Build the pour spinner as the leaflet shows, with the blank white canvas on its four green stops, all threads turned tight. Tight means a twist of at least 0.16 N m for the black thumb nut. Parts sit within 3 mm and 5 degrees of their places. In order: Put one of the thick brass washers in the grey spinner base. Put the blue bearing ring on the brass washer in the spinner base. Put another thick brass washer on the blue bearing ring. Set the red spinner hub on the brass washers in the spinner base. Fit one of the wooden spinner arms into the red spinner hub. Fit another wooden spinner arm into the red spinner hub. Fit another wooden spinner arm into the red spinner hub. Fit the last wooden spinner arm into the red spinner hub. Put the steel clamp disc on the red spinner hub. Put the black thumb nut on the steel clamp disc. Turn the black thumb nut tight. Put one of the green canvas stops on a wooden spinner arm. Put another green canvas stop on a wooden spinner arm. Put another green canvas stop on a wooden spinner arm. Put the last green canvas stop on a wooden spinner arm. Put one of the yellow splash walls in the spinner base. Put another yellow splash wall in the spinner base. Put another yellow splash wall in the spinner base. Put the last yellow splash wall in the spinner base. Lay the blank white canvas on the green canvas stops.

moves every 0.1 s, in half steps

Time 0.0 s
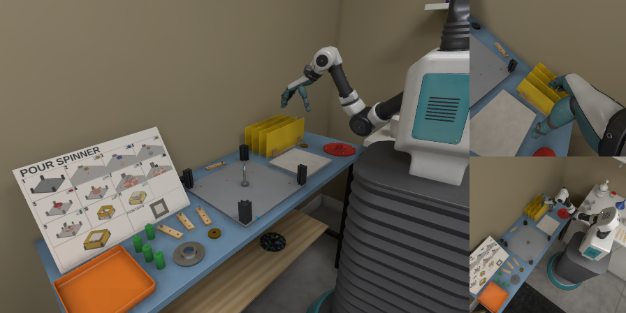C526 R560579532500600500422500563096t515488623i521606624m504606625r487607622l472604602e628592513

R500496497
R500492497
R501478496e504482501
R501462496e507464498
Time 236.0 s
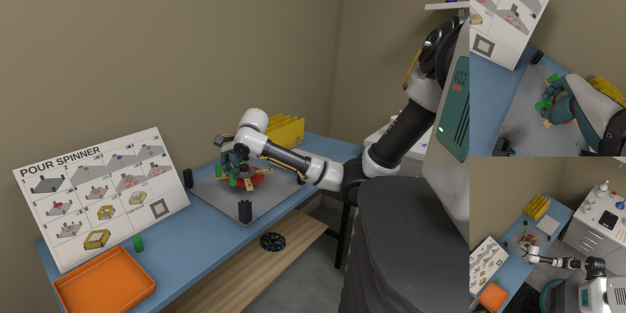C526 R492608446500600500445500583016t515531624i523562625m506563625r490543556l478541551e573588394

R561492559501538498500
R560492561501538498500
R558492560501538498500
R560492561500540500500
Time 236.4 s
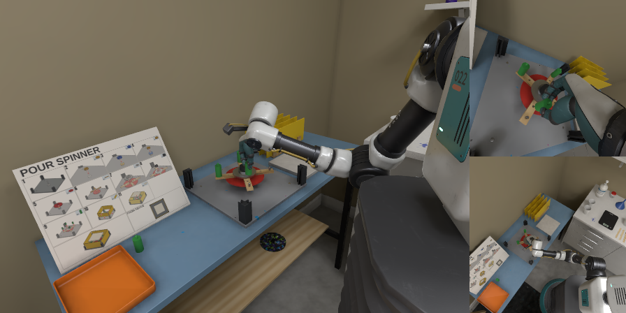C526 R508606461500600500474500596016t515531624i523562625m506563625r490543556l478541551e582584406

R558494560500538500500
R558496560501538498500
R556502558500538497500
R548516550500532497500
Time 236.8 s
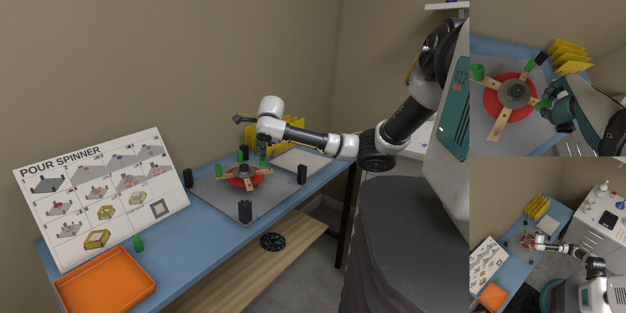C526 R520605473499600500498500600016t515531624i523562625m506563625r490543556l478541551e591577417

R536528539501524498500
R519522521500514500500
hold
hold
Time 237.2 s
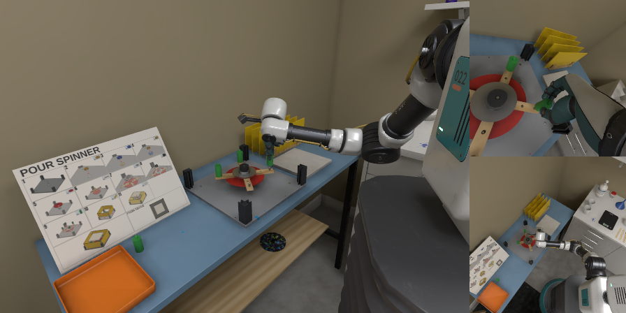C526 R527608480499600499514501599016t515531624i523562625m506563625r490543556l478541551e594575420

R494502495501500498500
hold
hold
R496512499t499513496i499496499m500490496
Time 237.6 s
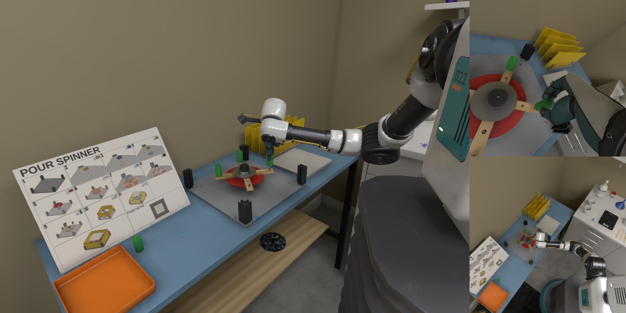C526 R527608480500600500514500599016t515531624i523562625m506563625r490543556l478541551e594575420

R496520499
R494522498
R494520498
R494520498
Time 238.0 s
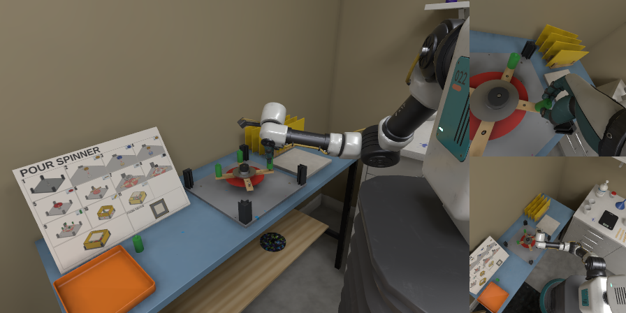C526 R527612480500600499514501599016t514531624i523562625m506563625r490543556l478541551e593576418

R495520496
R497514498
hold
Rt500515496i500495499
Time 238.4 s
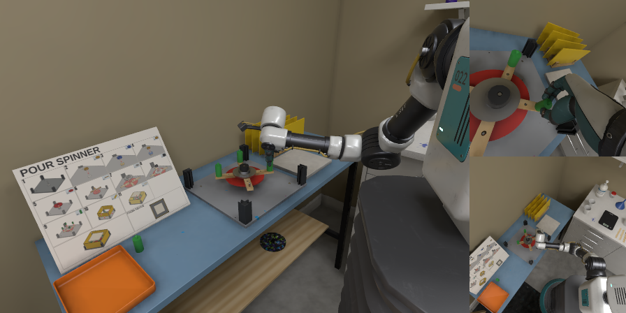C526 R527615480500600500514500599016t514531624i523562625m506563625r490543556l478541551e593577417

Rt500517495m500489495
Rt500514496m500491496
Rt500505499i499499500m500497499
Rt500499500i499502500m500501500
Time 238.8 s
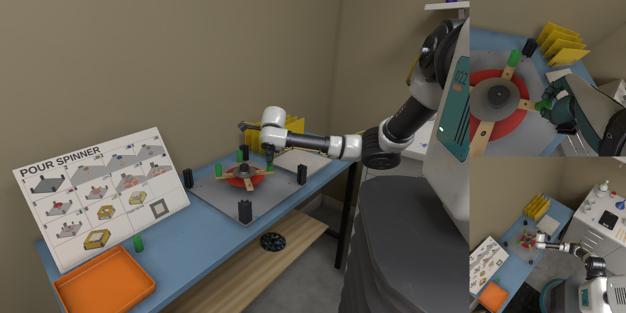C526 R527615480500600500514500599017t514531624i524562625m507563625r490543556l478541551e593577417

Rt500497500i499504500m499503500
Rt500495500i500506500m500505500
Rt500492500i500509500m500508500r500498503l500499502
Rt501494500i501506500m500506500r500497504l501498506
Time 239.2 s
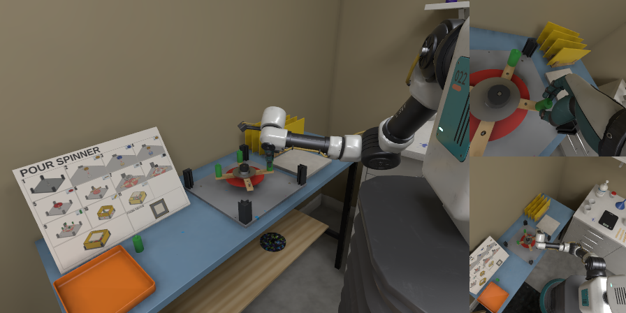C526 R527615480500600500514500599025t514527624i523566625m506567625r490543556l478541551e593577417

Rm500503500r500499505
Rr500499503l500499502
Rr500500502l500500502
R494496498r500500502l500500502
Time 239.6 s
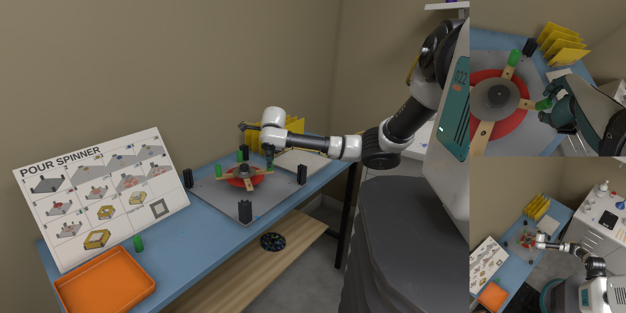C526 R527615480500600500514500599034t515522624i524571625m506572625r490541561l478539556e593577417

R492466497r500500502l501499502
R488434493500496500500r500500502l501500502
R465428477500486500500r500500502
R437446457500476500500r500500502
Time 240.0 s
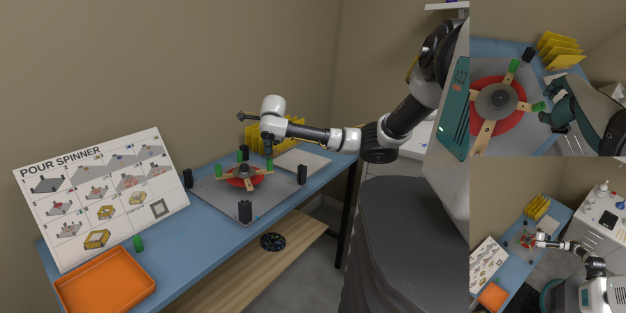C526 R524604478500600500510500600034t515522624i524571625m506572625r490541564l479539559e592575420

R416474442501468498500r500500502
R407496434501464498500
R403512432500464500500
R405520433500464500500
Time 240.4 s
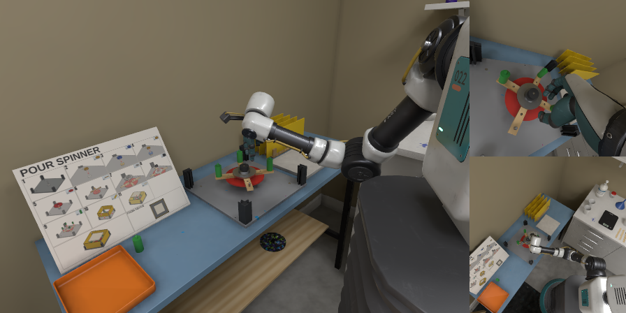C526 R509601467500600500488500599034t515522624i524571625m506572625r490541566l479539559e576582407

R407522434500462500500
R405522433502462501500
R407522434502462501500
R408522436500464500500
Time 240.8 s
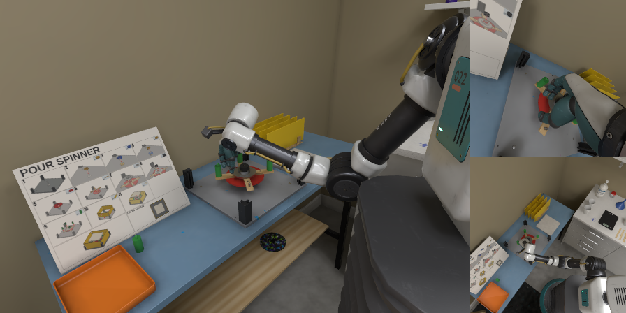C526 R487605452500600500459500591034t515522624i524571625m506572625r490541566l479539559e562585393

R415520440500468500500
R429516448499472502500
R458510469500482503500
hold
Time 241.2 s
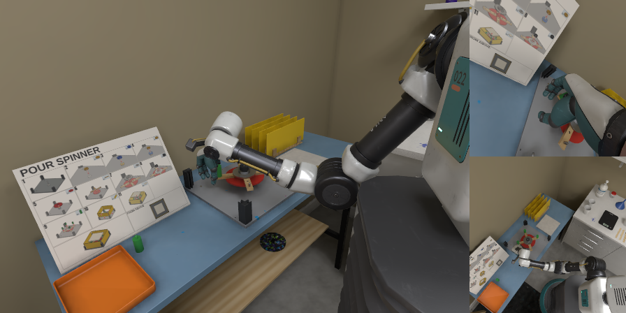C526 R473608442500600500441500581034t515522624i524571625m506572625r490541566l479539559e554584385

R497502498500500500500
hold
hold
hold
hold
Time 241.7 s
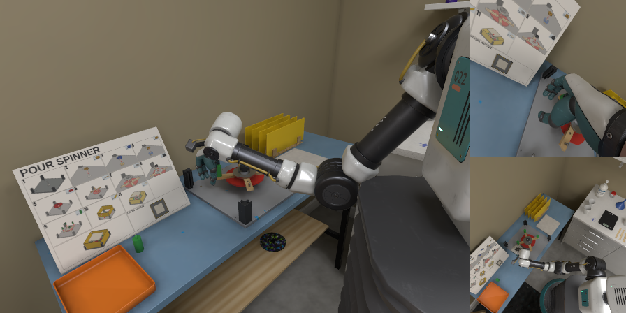C526 R473608441500600500441500581034t515522624i524571625m506572625r490541566l479539559e554584385

R498502499
hold
R498500499
hold
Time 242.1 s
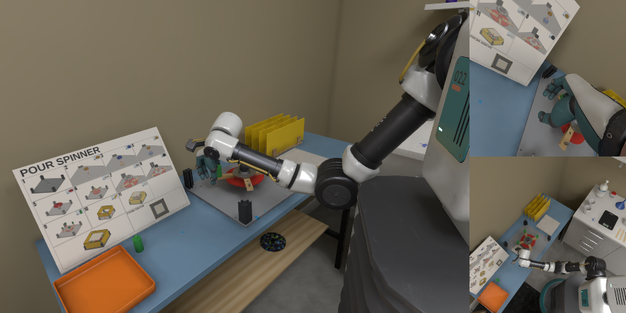C526 R473608441500600500441500581034t515522624i524571625m506572625r490541566l479539559e554584385

hold
hold
B500498505
B501493518
R497504500 B502486536
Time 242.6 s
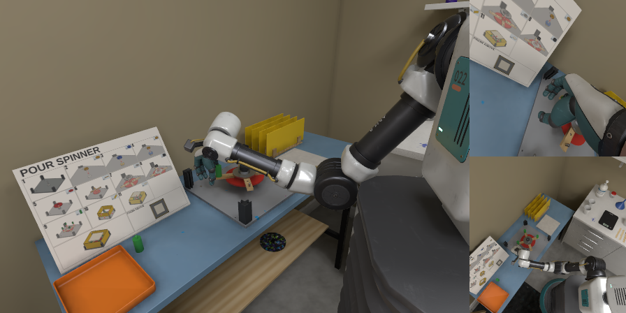C526 R472608440500600500440500580034t515522624i524571625m506572625r490541566l479539559e553584385

B504479551
B505475559
B505475560
B503479553
